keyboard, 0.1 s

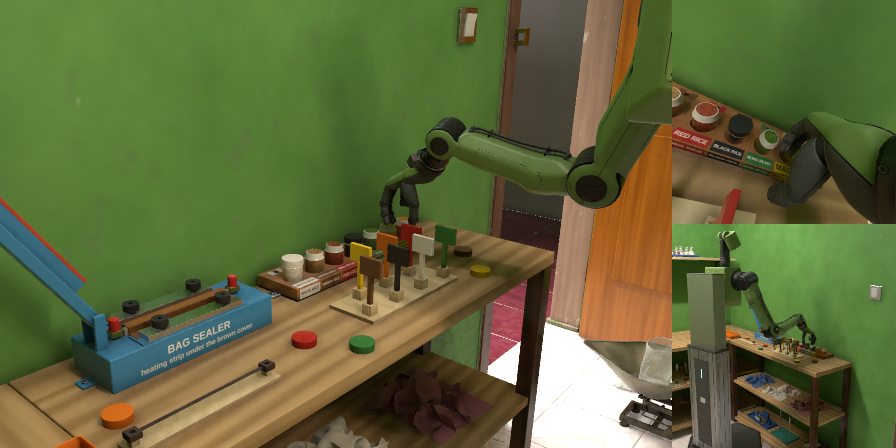R 142 425 1349, -1 100 -1, -58 0 81, 51, tips 15 14 125, 24 80 126, 7 80 126, -10 40 66. Base. Camera 1320, 0 30 95, 100 -1 0

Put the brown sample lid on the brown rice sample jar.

> d20 f5 w8 e3 x1
